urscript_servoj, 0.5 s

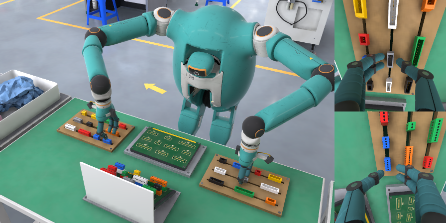R joints 83 58 -74 84 90 -82 -135, 524 -238 63, -5 0 -100, -100 1 5, 26, tips 0 -22 145, 12 21 147, -12 21 147. L joints 82 71 -85 96 -88 71 42, 475 311 34, -4 0 -100, 100 0 -4, 25, tips 0 22 146, 12 -21 146, -12 -21 146. Torso joints 467. Base. Camera 1302 399 880, -73 -35 -58, -44 90 2
servoj([1.4500, 1.0054, -1.2994, 1.4743, 1.5634, -1.4238, -2.3628]) # right
rq_move(203) # right
set_thumb([0.000, -0.022, 0.145]) # right
set_index([0.012, 0.021, 0.147]) # right
set_middle([-0.012, 0.021, 0.147]) # right
servoj([1.4359, 1.2368, -1.4782, 1.6675, -1.5434, 1.2361, 0.7324]) # left
rq_move(204) # left
set_thumb([0.000, 0.022, 0.146]) # left
set_index([0.012, -0.021, 0.146]) # left
set_middle([-0.012, -0.021, 0.146]) # left
set_torso([0.467])
set_base([0.000, 0.000, 0.0000])

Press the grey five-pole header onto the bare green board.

rq_move(202) # right
set_index([0.012, 0.021, 0.146]) # right
set_middle([-0.012, 0.021, 0.146]) # right
servoj([1.4315, 1.2337, -1.4797, 1.6651, -1.5477, 1.2305, 0.7329]) # left
rq_move(224) # left
set_thumb([0.000, 0.016, 0.146]) # left
set_index([0.012, -0.017, 0.146]) # left
set_middle([-0.012, -0.017, 0.146]) # left
